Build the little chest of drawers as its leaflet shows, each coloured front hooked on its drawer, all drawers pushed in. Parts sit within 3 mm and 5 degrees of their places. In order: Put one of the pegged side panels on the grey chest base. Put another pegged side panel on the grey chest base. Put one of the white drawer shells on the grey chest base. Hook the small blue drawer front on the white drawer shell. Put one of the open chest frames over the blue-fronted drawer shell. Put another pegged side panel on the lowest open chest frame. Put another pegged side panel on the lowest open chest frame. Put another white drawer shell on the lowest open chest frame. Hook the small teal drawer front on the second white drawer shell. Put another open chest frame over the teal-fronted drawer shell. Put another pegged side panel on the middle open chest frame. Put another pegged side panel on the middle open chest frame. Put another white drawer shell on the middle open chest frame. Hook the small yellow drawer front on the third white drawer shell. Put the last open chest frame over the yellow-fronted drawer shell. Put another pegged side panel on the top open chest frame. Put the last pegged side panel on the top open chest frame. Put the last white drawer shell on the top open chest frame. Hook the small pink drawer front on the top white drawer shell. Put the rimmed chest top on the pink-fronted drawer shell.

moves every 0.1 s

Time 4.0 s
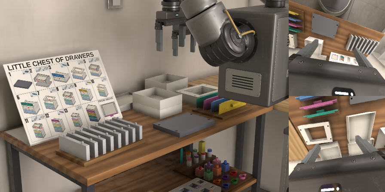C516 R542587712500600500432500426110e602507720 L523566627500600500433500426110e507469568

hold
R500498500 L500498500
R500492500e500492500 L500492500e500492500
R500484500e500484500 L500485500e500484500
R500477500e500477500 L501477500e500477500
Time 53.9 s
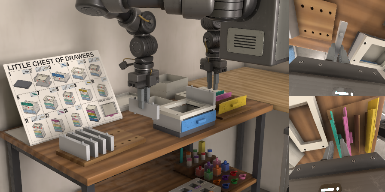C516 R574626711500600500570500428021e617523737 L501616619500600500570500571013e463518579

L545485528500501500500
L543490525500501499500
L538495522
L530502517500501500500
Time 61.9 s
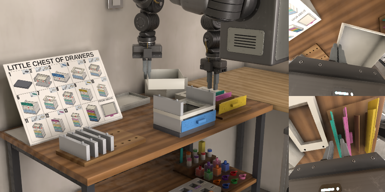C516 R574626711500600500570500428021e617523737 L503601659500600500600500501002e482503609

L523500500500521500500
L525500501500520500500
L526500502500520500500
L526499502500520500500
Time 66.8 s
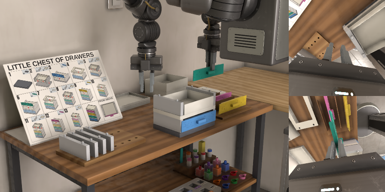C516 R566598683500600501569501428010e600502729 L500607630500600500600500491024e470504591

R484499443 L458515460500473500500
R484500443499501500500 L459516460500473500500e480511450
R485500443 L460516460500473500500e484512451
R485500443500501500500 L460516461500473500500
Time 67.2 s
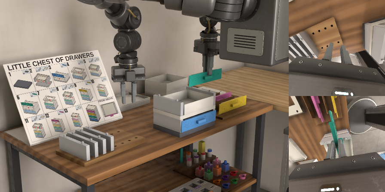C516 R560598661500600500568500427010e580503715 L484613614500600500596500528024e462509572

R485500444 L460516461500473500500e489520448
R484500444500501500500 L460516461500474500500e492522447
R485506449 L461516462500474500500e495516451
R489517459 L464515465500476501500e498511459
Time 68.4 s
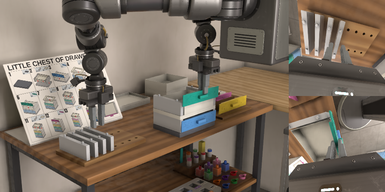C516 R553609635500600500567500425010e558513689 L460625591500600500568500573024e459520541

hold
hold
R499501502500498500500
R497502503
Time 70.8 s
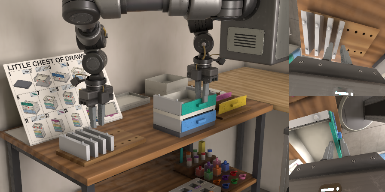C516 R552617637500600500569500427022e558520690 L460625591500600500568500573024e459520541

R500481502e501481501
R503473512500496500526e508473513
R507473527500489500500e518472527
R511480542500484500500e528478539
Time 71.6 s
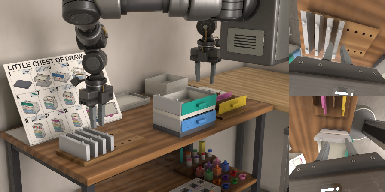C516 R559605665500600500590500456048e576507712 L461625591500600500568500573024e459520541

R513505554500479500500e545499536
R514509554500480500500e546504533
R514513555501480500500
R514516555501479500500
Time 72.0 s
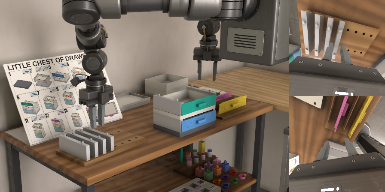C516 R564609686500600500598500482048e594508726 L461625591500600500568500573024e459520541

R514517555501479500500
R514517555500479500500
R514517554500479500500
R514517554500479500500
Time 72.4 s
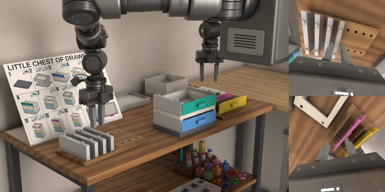C516 R569616707500600500599500510048e610513734 L461625591500600500568500573024e459520541

R514517554501479500500e533514510
R513517554501479500500
R513517555501479500500
R514518555500479500500
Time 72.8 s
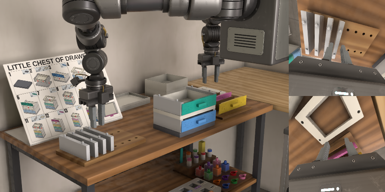C516 R574623729501600500593499537048e621517738 L461625591500600500568500573024e459520541

R513517554500479501500e519515503
R514517553500479501500
R513516549500481501500
R510515541501484500500
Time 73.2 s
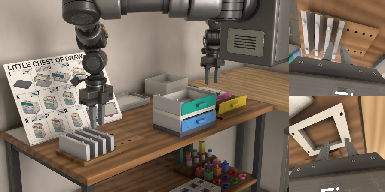C516 R579630749500600499580501560048e627522739 L461625591500600500568500573024e459520541

R507515531501488500500e497512499
R504511519501492500500e500513499
hold
R501502502
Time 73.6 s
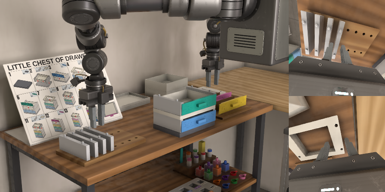C516 R580634756500600500574500568048e626527738 L460625591500600500568500573024e459520541

hold
hold
hold
hold
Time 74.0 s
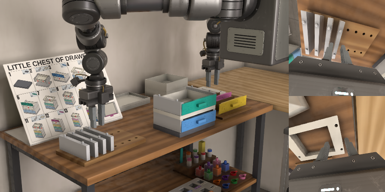C516 R580633756500600500574500567048e626527738 L460625591500600500568500573024e459520541

R500505500
R500511500
R500515500
R500516500
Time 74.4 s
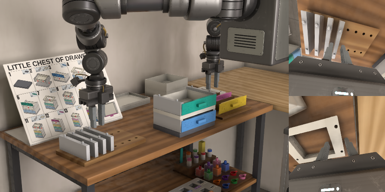C516 R580638756500600500574500567048e625529738 L461625591500600500568500573024e459520541

R500514500
R500511500
hold
hold
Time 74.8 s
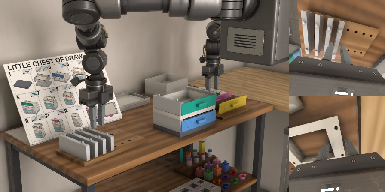C516 R580641756500600500574500567048e624532737 L461625591500600500568500573024e459520541

R500500500
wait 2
R500500500500500500460
R500500500500500500460
R500500500500500500460
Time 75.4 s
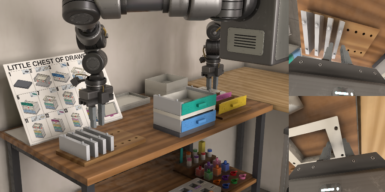C516 R580641756500600500574500567034e624532737 L461625591500600500568500573024e459520541

R500500500500500500490
R500493498500500500490
R499482495500500500490
R496469487
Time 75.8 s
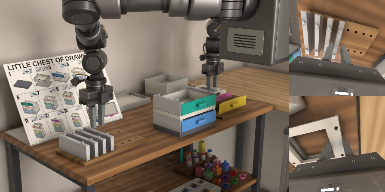C516 R580637755500600500574500567034e625530738 L460625591500600500568500573024e459520541

R493462475
R490459465
R488459459
R487459457
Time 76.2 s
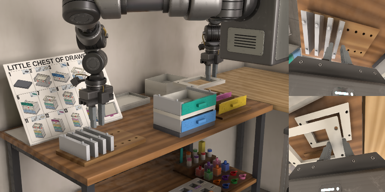C516 R576622741500600501574500567034e628521739 L461625591500600500568500573024e459520541

R486460456e493474499
R486462455
R486465452
R485473449
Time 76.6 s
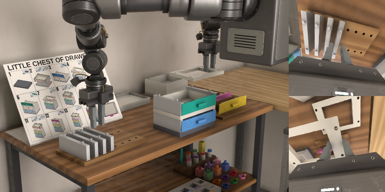C516 R571607723500600501574500567034e624512738 L461625591500600500568500573024e459520541

R484485445
R482494442
R482499442e456499487
R482500442e454500484
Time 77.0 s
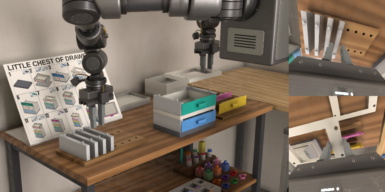C516 R564605701500600501574499567034e611510734 L460625591500600500568500573024e459520541

R483500441e452499481
R483500441499501500500
R483499441
R484501444e450498467
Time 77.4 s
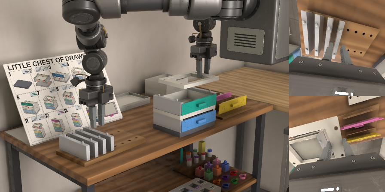C516 R558605678500600500575500567034e591511725 L461625591500600500568500573024e459520541

R484502448e453492465
R487505457e461494468
R491509468e472504476
R494509480e483508485
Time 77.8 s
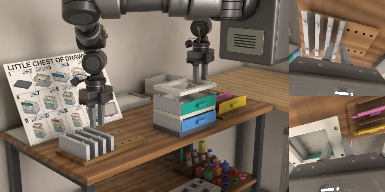C516 R553607662501600500575499567034e575509712 L460625591500600500568500573024e459520541

R498506492e493508493
hold
hold
R500499500
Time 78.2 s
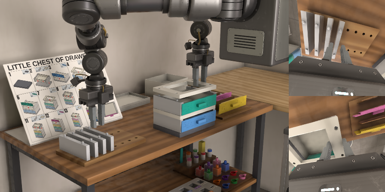C516 R553608661500600500575500567034e573511711 L461625591500600500568500573024e459520541

L500501500
R500502500500499500500 L501507500
R500505501500497500500 L501513501
R500507501 L501519500
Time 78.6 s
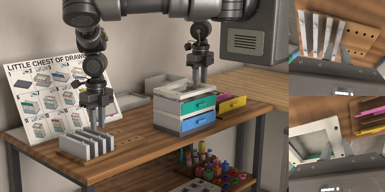C516 R553610661501600500573500568034e573512711 L461628591500600500568500573024e459522542

R500506500 L500521500
R500505500 L500519500
R500505500 L500514500e501514501
L501508500e501510498
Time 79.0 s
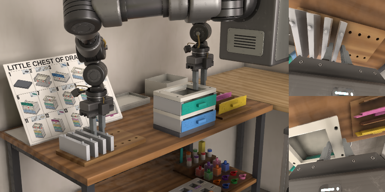C516 R553612661500600500573500569034e573514711 L461635592500600500568500573024e459527543

R501502500 Le501507497
R501501500
L500499499
hold
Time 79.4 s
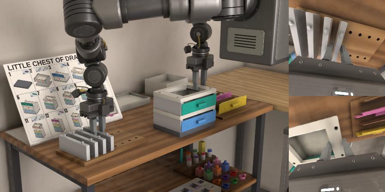C516 R553612661500600500573500569034e573514711 L461635591500600500568500573024e459529543

hold
hold
R500501500500500500513 L500500501500500500476
hold
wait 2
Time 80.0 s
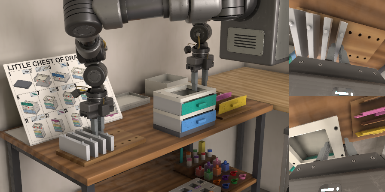C516 R553612661500600500573500569047e573515711 L461635592500600500568500573013e459529543

hold
hold
R501493501500501500500 L501494500
R500481503 L503483502
R499475512500505500474 L511472508
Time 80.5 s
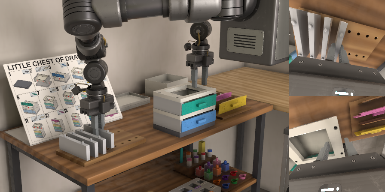C516 R553608662500600500573500568047e574512711 L461631592500600500568500573013e459527542

R497479526500512500500 L522468516
R496488538500518500500 L533468524e498481523
R495496545500521500500 L539470529499501500500e499483533
R495500547500521500500 L541472531e500485537
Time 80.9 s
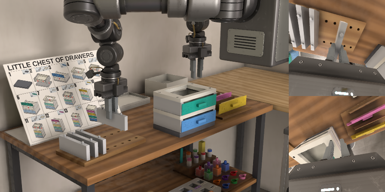C516 R551604676500600500587500548021e583508718 L474619601500600500568500573013e458520549

R495502546500521500500 L541473531e503485540
R495504544500520500500 L541474530
R495506543500520500500 L541473529500501500500
R494507545501521500500 L542472531
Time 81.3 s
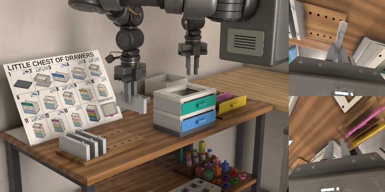C516 R549605694500600499597500523021e592509725 L490609613500600500569500572013e460515565

R495510545501521500500e515506509 L542473531e513479548
R495510546500521500500e513506508 L542473531e519469550
R495510545500521501500e511507507 L542473531500501499500e523467548
R495510545501521501500 L543477531e525475547
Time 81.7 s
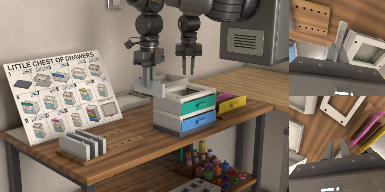C516 R546609711500600499600500494021e597512729 L506598626500600500570500572013e467504584

R495510544501520500500 L544483532e527486547
R494510545501520500500 L545491533500501500500e529494548
R494510545500521500500 L546497534e532499548
R494510545500521500500 L547499534e536501547
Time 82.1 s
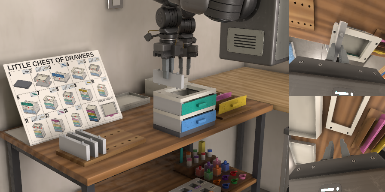C516 R544613729500600499594499467021e598516729 L523595639500600500570500571013e478500604

R495509544500520500500 L547500534e537500543
R495510543501520500500 L547500534
R495510543501520500500 L546500534500501500500
R494511538501518501500 L545501533
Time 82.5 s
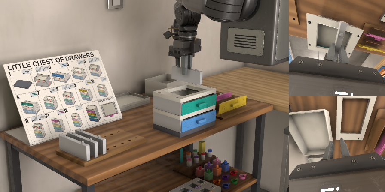C516 R542617746501600499582499442021e594521727 L541595653500600499571501571013e493501620

R496512530501514501500 L541503530
R498510520501509500500 L534506525501501499500
L525509518
L515508510
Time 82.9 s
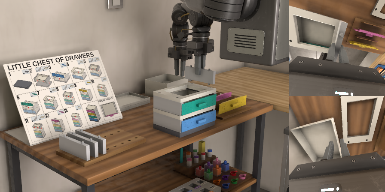C516 R541621753500600500575500434021e590526724 L554598662500600500572500570013e506504630

R499500499 L506505504
hold
L500500500
hold
L500500500
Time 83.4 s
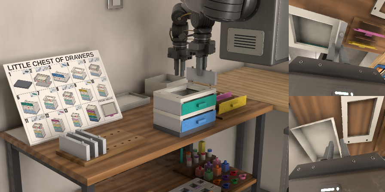C516 R541621753500600500575500434021e589526724 L555599662500600500571500570013e508505631

L500502500500501500500
L499505500500502500500
L499506500
L499506500
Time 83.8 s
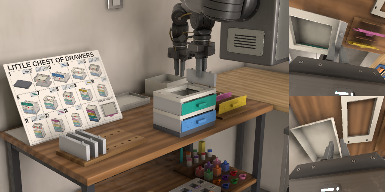C516 R541621753500600500575500434021e590526724 L554600663500600500573500569013e508506631

L500506500
L501505500
L501503499
L500502499
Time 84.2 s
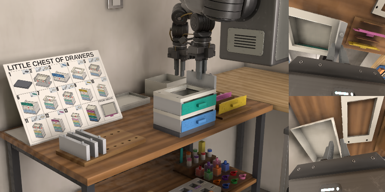C516 R541621753500600500575500434021e590526724 L555602663500600500573500569013e508508632

hold
hold
L500500500500500500511
hold
hold
